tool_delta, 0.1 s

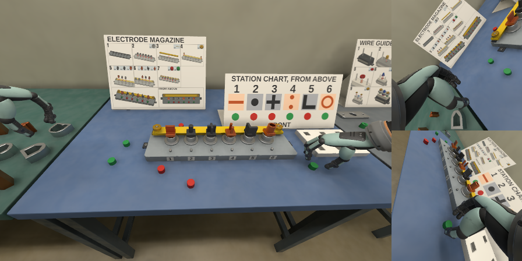R 347 308 241, 0 100 0, -73 0 68, 32, tips 12 17 105, 17 61 105, 3 62 105. L -359 208 255, 0 100 0, -16 0 -99, 35, tips 13 -15 105, 17 -63 106, 4 -63 105. Base. Head -3 18. Camera 345, 1 65 76, 100 -2 0

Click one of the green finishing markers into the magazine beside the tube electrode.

R499501512500500500490t500506500i500495500m500495500 L500500500t500501500m500499500 B500500500
